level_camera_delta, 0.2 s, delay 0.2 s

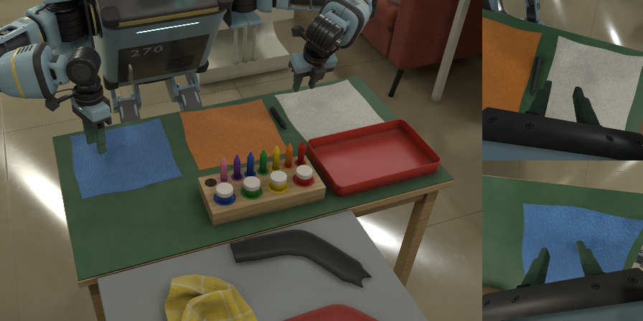R -344 893 1059, 0 99 -13, -64 10 76, 46. L 183 861 1277, -13 94 32, 94 1 35, 37. Base. Camera 1731, 1 67 75, 100 -1 0

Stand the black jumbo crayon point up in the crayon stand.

R476506509510529499500 L500500500 B500500500
